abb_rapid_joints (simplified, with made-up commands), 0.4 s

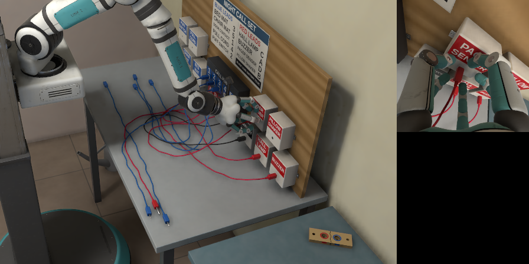R joints 34 49 108 -43 -44 126, 687 -282 191, 89 -3 -45, -18 -94 -29, 52, tips 0 -34 147, 26 -8 144, 19 26 146, -21 28 147, -33 -11 147. Torso joints 791. Base. Camera -98 -1507 1201, 35 72 -60, 92 -40 5
MoveAbsJ [34.2,48.7,108.0,-42.8,-44.4,126.5], v10, fine, tool0;
g_MoveTo 51.6;
Set_thumb [0.0,-33.7,146.9];
Set_index [25.9,-8.4,144.3];
Set_middle [19.0,26.1,146.2];
Set_ring [-21.1,28.4,147.4];
Set_little [-32.6,-10.6,146.9];
Set_torso [791.0];
Set_base [0.0,0.0,0.0];

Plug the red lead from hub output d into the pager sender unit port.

MoveAbsJ [34.3,42.2,110.2,-51.4,-34.9,134.7], v100, fine, tool0;
g_MoveTo 50.2;
Set_thumb [0.0,-33.3,146.9];
Set_index [44.5,-14.2,149.5];
Set_middle [19.3,26.6,146.3];
Set_ring [-19.9,27.1,146.8];
Set_little [-32.0,-10.3,146.6];
Set_base [0.2,0.0,0.0];
